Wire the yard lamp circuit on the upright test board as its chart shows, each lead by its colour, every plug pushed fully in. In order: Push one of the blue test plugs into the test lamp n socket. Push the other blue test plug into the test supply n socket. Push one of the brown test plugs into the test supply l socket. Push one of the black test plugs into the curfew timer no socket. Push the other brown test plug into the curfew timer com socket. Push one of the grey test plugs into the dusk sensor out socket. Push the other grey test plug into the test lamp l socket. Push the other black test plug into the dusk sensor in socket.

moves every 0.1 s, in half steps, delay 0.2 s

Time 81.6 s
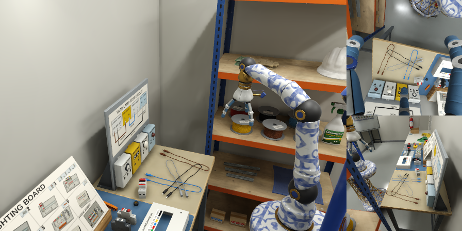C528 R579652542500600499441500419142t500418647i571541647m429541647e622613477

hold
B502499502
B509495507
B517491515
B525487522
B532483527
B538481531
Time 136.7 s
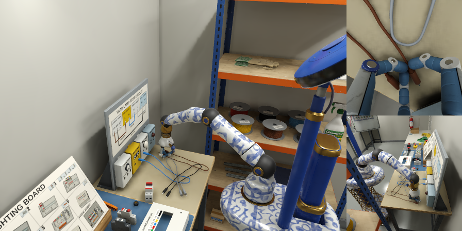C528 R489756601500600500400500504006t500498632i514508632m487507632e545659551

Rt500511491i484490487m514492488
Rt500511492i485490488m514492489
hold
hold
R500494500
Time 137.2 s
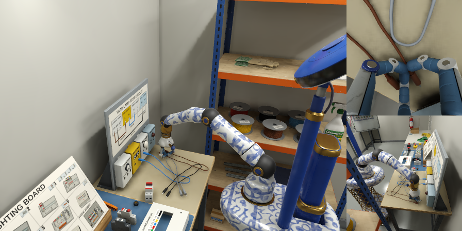C528 R489756601500600500400500504000t500500630i510507630m491505630e545659551

R500482500i484490487m515491488
R500456500
R500428498500498500500
R500410488500494500500t500512491
R498404474500492500500
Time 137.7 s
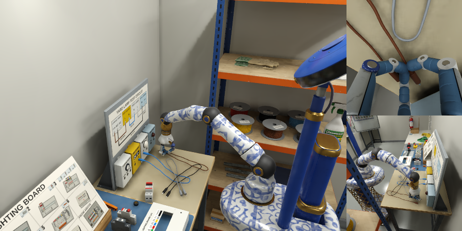C528 R489751601500600500400500504000t500500631i510507631m491505630e546657551

R491418447500490500500t500513489i482488485m517490485
R485440421500486500500t500515487i480487482m519489482
R482466404500484500500t500517485i478486479m521488479
R483488395503484504500
R482498393503486506500t500514489i482488484m518489485
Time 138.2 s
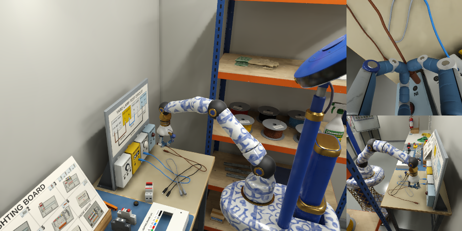C528 R487729590499600501400499495000t500500631i510507631m492505631e550643542

R480500392503486508500
R476504394504486510500t500512490i484489486m516489486
R469510402504488510500t500512490i485489487m516490487
R451528423501492508500
R433546450501494508500
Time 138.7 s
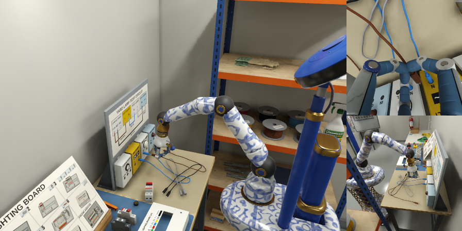C528 R480728558491600504402492479000t500501631i508507631m492506631e554632527

R436548482
R454538502t500514488i482488484m518489484
R471522509t500516486i480487481m520487481
R487510506t500515487i481487482m519488482
R496502503t500512489i485489486m516490486
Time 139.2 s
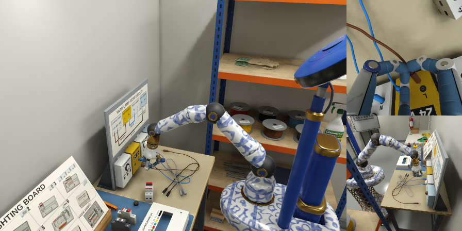C528 R466738549487599505404489476000t500501631i509507631m492506631e544639524

hold
R500500500
hold
hold
R496498501500502500500
R492496501498504500500
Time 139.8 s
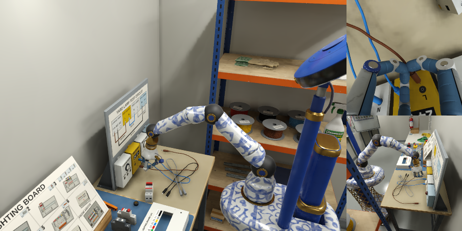C528 R464739550487599505404489476000t500501631i509507631m492506631e543641525

R490494502498506500500
R488494504500508500500
R488496502500506500500
R490500502498504502500
R492502503
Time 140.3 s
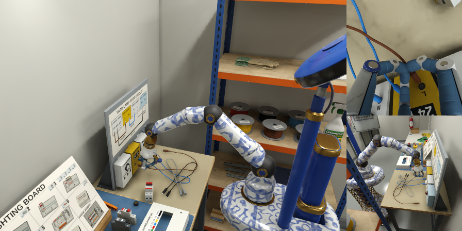C528 R462738550487599505403488480000t500501631i509507631m492506631e541642525

R495502505500502502500
R494500503503502506500
R494496501504500512500
R496492501507500519500
R498494500508500523500t500514488i482488484m518489484
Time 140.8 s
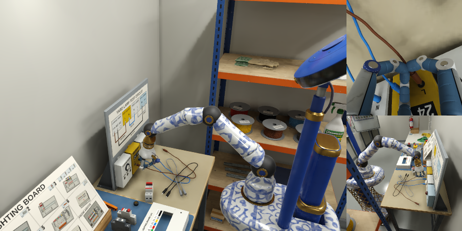C528 R460739551486599505402487483000t500501631i509507631m492506631e541643525

R498494500508500525500t500516486i480487481m520488481
R498496500510500523500i481487482m520488482
R498498500507500517500t500513489i484489486m516490486
R500500500504500512500t500511491i486490488m514491488
R500498502t500509493i489492491m511493491
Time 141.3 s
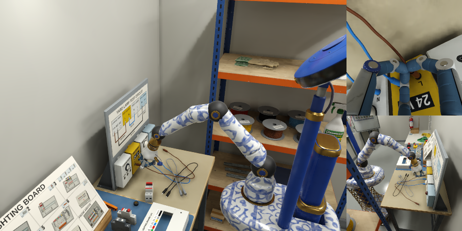C528 R459737551465593513407468481000t500501631i508506631m492506631e547636522

R500498500500500502500t500507495i492494494m508495494
R500500500t500504497i496496497m505497497
Rt500503498i497497498m504497498
hold
R496500503t500504497
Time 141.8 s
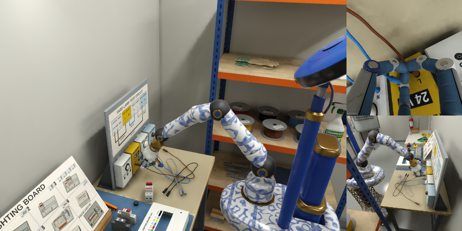C528 R459737551460590514409463480000t500500632i509506632m491506632e548634522

R492500503
R487498504
R483498505
R483500507t500507495i493498496m506497496
R483500507t500507495
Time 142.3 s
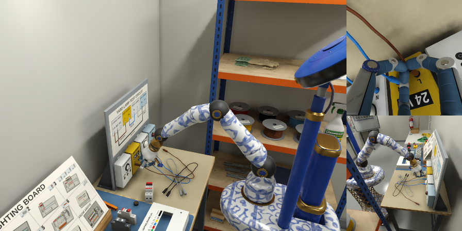C528 R458737552460591514409463480001t500498634i511505633m491505633e547635522

Ri494498496
Ri493498496
Rt500508494i492498495m507497495
Rt500509494i491497495
Rm508496494
R487498506t500510494i490497494
R485498507t500510493i489496493m509496493
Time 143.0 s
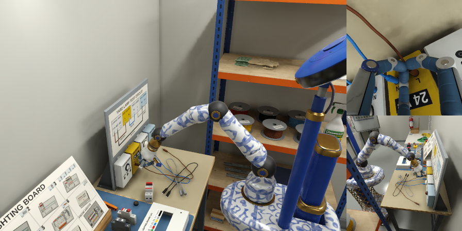C528 R456737552460591514409463480001t500497634i511504632m491504632e546636523

hold
Rt500512492i488496492m510495492
hold
Rt500513491i487495491m512494491
hold
R490500504t500505494i492498494m506498494
R494500503t500491499i501503498m496503498
R498500502t500481500i508507501m489508501
R502498502t500479501i510509502m489508502
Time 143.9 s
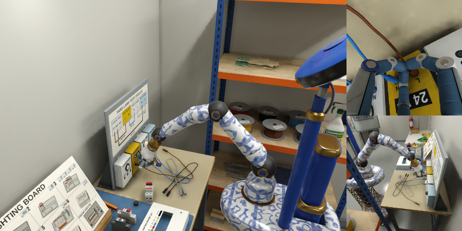C528 R456737552460591514409463480000t500497633i511504632m491504632e546636523

R504500499t500483500i509509502
R506496497t500494500i504504501
R517476493500498498500t500500499i501501500
R530454487499492496500
R543450479498472490500
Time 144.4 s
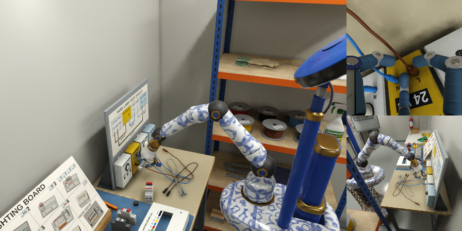C528 R456737552460590514409463480033t500474633i521513633m480511633e547635522

R548456472497452484500t500501500
R545470468499442482500
R543482464499440480500e519492515
R539492465501440480500
R537500465503442479500
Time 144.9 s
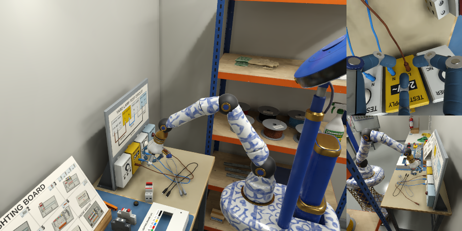C528 R468726546467594502417471453031t500476632i521512633m480511633e558628525

R537506465505442481500
R535508466509442482500
R536514464511442482500
R536522464512444484500
R537530465512446486500
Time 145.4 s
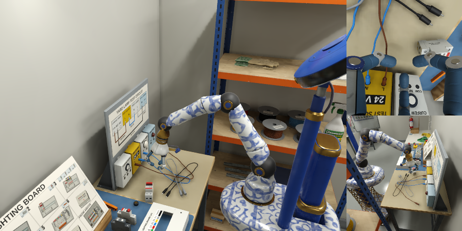C528 R478726537484598493447485417031t500477632i521512633m480511633e559628527

R537534467510452488500
R528532475507470493500
R518524485504486497500
R509512492502494500500
hold
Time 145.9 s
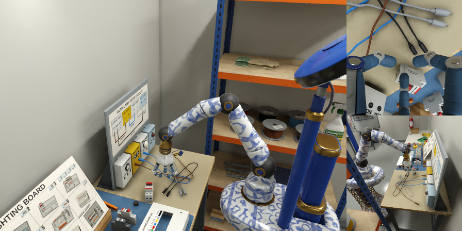C528 R488734527499600499494499400031t500477632i521512633m480511633e558627524

hold
hold
R500510500t500501500i498499499m502499499
R502524500500502498500t500506497i492495495m508495495
R502546502500504498500t500501500i498499499m503499499
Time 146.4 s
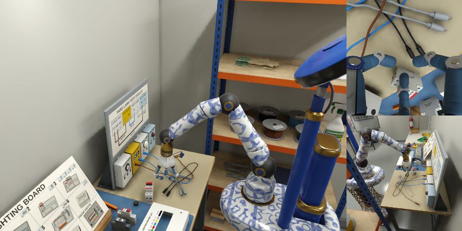C528 R490736526499600500496500400031t500477632i521512633m480511633e558627524

R502564502t500506497i492495496m508495495
R500568500500502500500t500499502i502501503m497502503
R500560500m497502502
R500542500
R500524500
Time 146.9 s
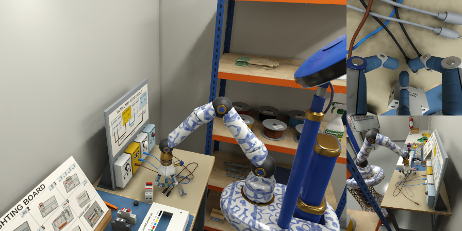C528 R490751526501600500494500400020t500481631i515509631m485508630e552633526

R502510500
R502504500
R500504500
Ri501501501
Rt500499500i502501501
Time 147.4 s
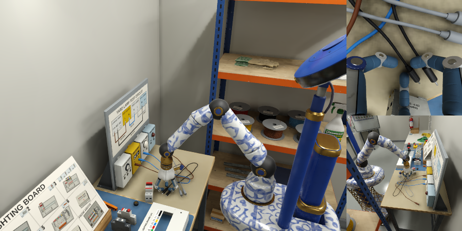C528 R490755526501600500494500400025t500480632i517510632m482511632e549636527

hold
Ri502502501
hold
Rt500499501i502502502m499500501
Rt500500501i501501502m500500501
Rt500504501i497499501m503498501
Ri496498501m504498501
Rt500505500m504497500
Rt500504500i496498500m504497500
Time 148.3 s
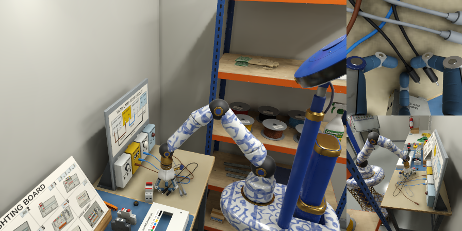C528 R490755526501600500494500400025t500479632i518510632m482510632e549636527

Rt500504500i496498500m504497500
Rt500504500i496498500m504498500
Rt500504500i500501500m500501500
Rt500504500m499501500
Rt500504500
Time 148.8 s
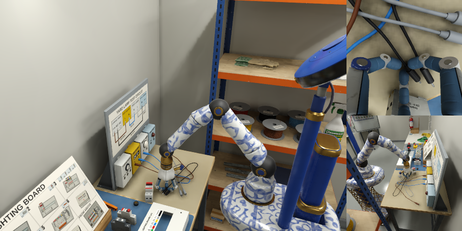C528 R490755526501600500494500400012t500487633i514507633m488506633e549636527

Rt500504500
Rt500504500
Rt500504500
Rt500504500
Rt500504500
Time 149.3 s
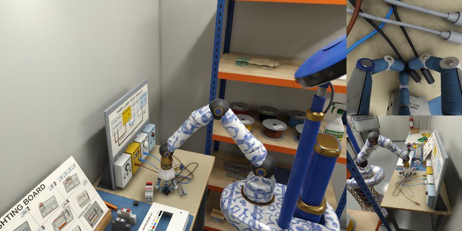C528 R490755526501600500494500400010t500493632i514508632m487507632e549636527

Rt500505501
Rt500501500i499499500m501499500
Rt500507494i489493493m512493492
Rt500513488i480488484m520488483
Rt500517484i476486478m523487478
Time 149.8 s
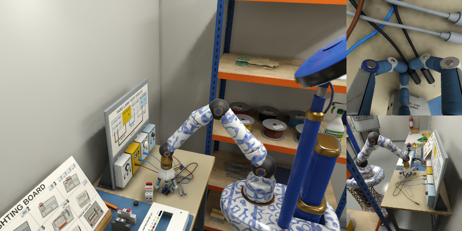C528 R490755527501600500494500400006t500498633i514509632m487507632e549636527

Rt500516486i479487480m521488480
Rt500513489i483490485m518489484
Rt500511492i487492489m515491488
Ri486491489
Rt500512491i486491488m516490487
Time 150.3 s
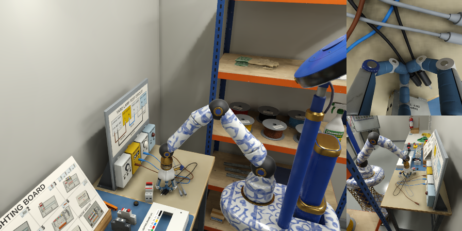C528 R490756526501600500494500400000t500500630i508506629m492505629e549636527

Ri485490487m517490486
Rt500514488i483489484m519489483
Rt500515487i482489483m520488482
Rt500516486i480488481m521487480
hold
hold
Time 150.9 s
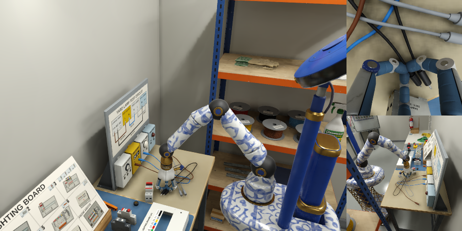C528 R490756526501600500494500400000t500500630i508506630m492505630e549636527

hold
R500494500
R502482500500502500500
R502454500500512498500
R500428502500524498500
R496418501500542500500
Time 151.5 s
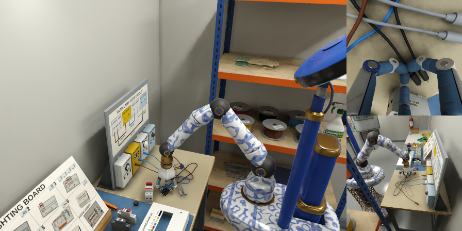C528 R490753526501600500492500400000t500500630i508506630m492505630e549635526

R492420499500558500500
R483430497498564500500
R473442494496566501500
R461460494492566501500
R450476494488564504500
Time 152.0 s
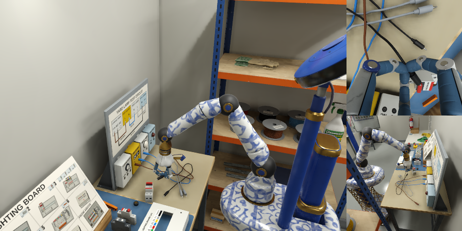C528 R488733526500600499452500412000t500500630i508506630m492505630e557627520

R442496495487564506500
R437512498488564510500
R428528506488562514500
R425538512488554516500
R434542517492534513500
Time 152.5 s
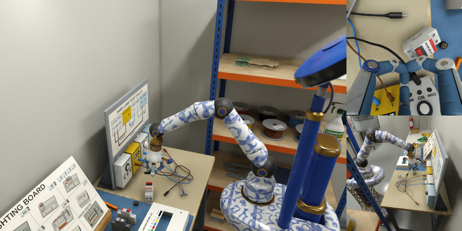C528 R472730525492599491408489463000t500500630i508506630m492505630e551631520

R448540515495512509500
R467528510
R485514507
hold
hold
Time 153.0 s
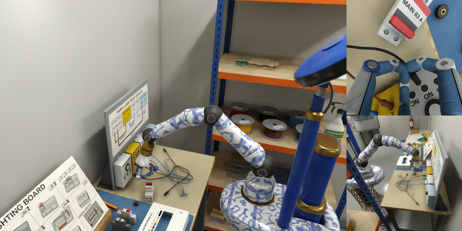C528 R458739528482598488403481484000t500500630i508506630m492505630e541641523

R500500500500500502500
hold
hold
hold
hold
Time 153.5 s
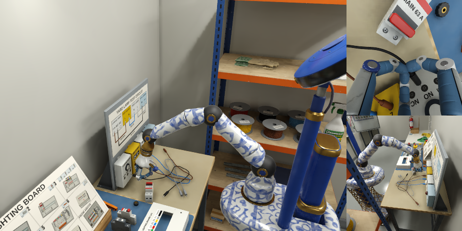C528 R457739528481598488403479484000t500500630i508506630m492505630e541642523

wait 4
R500498500
hold
hold
hold
Ri480487481
hold
hold
R496500501
R490500502500498500500
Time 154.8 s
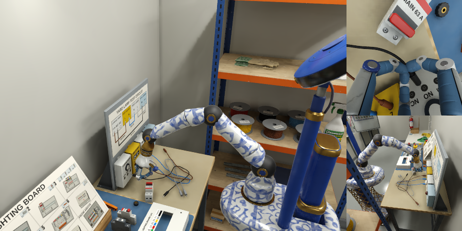C528 R457739528481598488403479484000t500500630i508506630m492505630e541641523

R488500502
R486500502500498500500
R488500502
R490502502
R492502503
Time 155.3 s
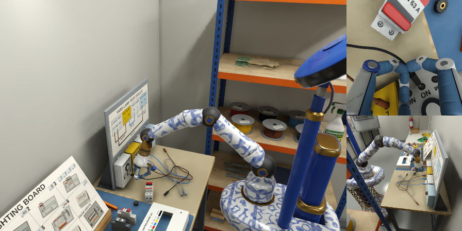C528 R454739529482598488404480482000t500500630i508506630m492505630e539644523

R492502503
R494498503503502508500
R494496503507502517500
R496494503508504523500
R496496503508506525500
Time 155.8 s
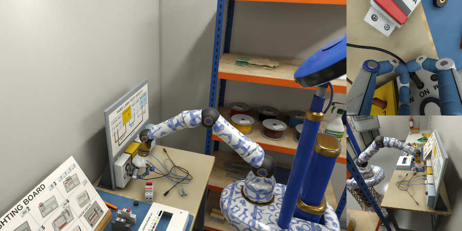C528 R452740529478597490404476483000t500500630i508506630m492505630e539645523

R496496501509506527500
R498498500508504525500
R498498500507504519500
R500498500506502513500
R500500500
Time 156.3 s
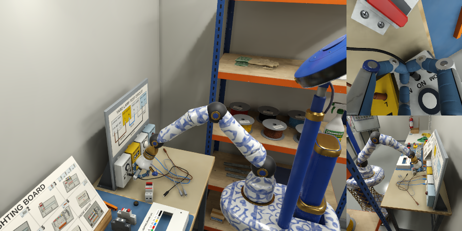C528 R451739530456590499412456484000t500500630i508506630m492505630e545637521

hold
hold
hold
hold
hold
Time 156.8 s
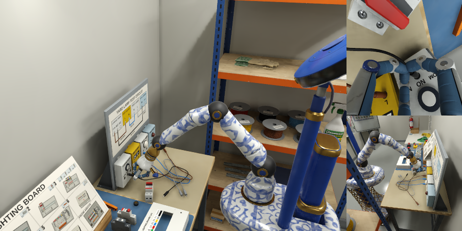C528 R451739530452588501413453483000t500500631i508506630m492505630e546635520

hold
R496498501
R492500503
R487500506
R481500507
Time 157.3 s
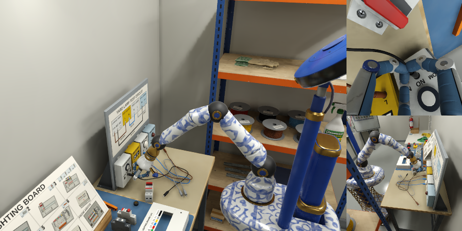C528 R450739530452588501413453483000t500500631i508506630m492505630e546635520

R481500507
R485500507
R487498506
hold
hold
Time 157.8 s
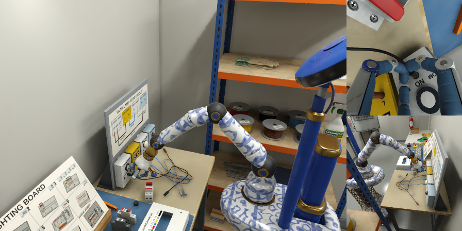C528 R448739531452588500413453483000t500499631i509504630m492504630e545637520

R490498504t500514488i482491484m519490483
R494498503t500500496i493497494m507497493
R498498502t500483501i507505501m492505500
R500500502t500478503i513509503m487509502
R504500499t500475504i514512503
R506496497500498498500t500486502i513511504m491506503
R522472498t500496499i505504501
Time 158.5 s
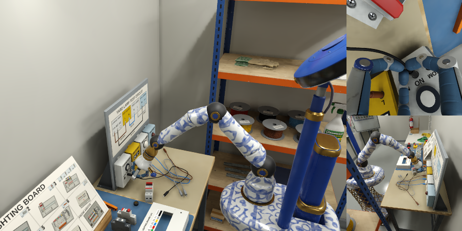C528 R448739531452588501413453483012t500486631i513505630m487507630e545637520

R542446507t500502499i500500501
R558440533499498496500i498498500
R563450564500496490500
R560468589500494486500
R553484601499494482500
